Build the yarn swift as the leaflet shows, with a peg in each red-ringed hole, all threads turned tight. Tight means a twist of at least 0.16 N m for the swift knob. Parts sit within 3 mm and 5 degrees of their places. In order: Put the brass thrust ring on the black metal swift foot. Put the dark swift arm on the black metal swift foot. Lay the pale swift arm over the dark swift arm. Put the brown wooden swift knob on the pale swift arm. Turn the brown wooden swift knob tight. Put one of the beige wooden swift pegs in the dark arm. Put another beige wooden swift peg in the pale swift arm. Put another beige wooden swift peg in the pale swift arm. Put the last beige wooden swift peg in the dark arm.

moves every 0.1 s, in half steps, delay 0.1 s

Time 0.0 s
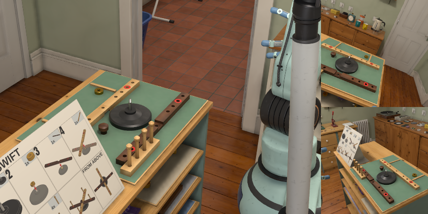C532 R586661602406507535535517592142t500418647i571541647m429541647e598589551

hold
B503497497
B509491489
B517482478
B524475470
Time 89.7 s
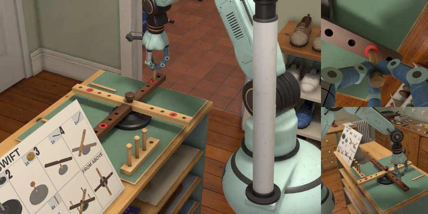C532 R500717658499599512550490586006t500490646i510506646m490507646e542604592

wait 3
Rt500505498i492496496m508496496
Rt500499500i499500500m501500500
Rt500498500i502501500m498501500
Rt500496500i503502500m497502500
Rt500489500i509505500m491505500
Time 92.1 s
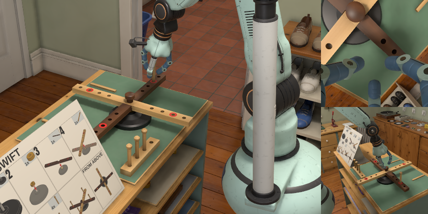C532 R497707626478596520521485597032t500476646i521512646m479512647e559589566

R493510400504470502500
R492510402501470498500
R490512401497470496500
R491516399496470494500
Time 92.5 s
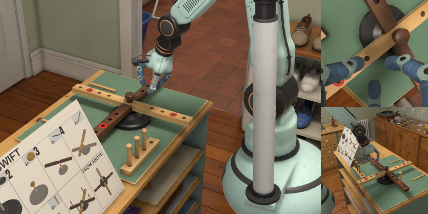C532 R496710604473595517498482598032t500476646i521512646m479512647e564587559

R491518399496470491500
R491518403495472488500
R490518410494472486500
R491518426494476486500
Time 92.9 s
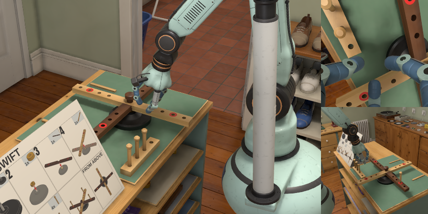C532 R494713582477597510476485596032t500476646i521512646m479512647e563587558

R494514445494484490500
R496510469495490493500
R499504488
hold
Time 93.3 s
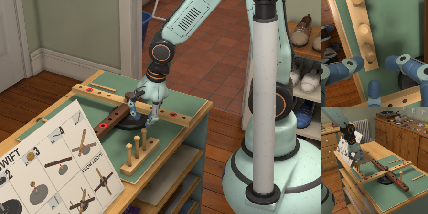C532 R493716572484599505464490593032t500476646i521512646m479512647e560588558

hold
hold
R497520501
R497538501
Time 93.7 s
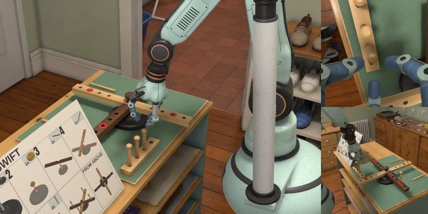C532 R493716572484599504464490593032t500476646i521512646m479512647e560588558

R497548501
R499548502
R500540500
R500530500
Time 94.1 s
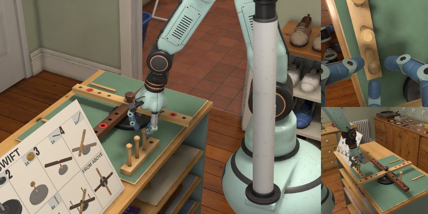C532 R493727572484599504464490593032t500476646i521512646m479512647e549591561

R500516500
hold
hold
Rt500505500i496498500m504498500
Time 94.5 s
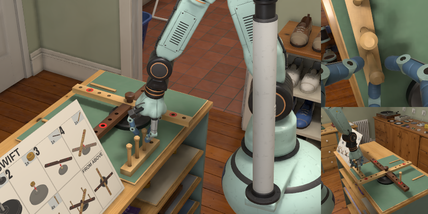C532 R493730572484599504464490593032t500476646i521512646m479512647e547592561

hold
Rt500505500i496498500m504497500
Rt500505500i496498500m504497500
Rt500505500i496498500m504497500
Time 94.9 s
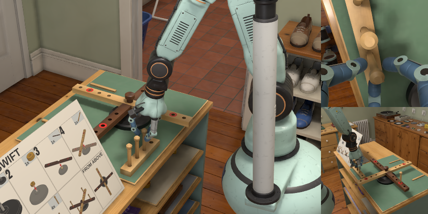C532 R493729572484599504464490593023t500481646i517510647m483510647e547592561

Rt500505500i496498500m505498500
Rt500505500i496497500m505498500
Rt500505500i496497500m505498500
Rt500505500i496497500m505497500
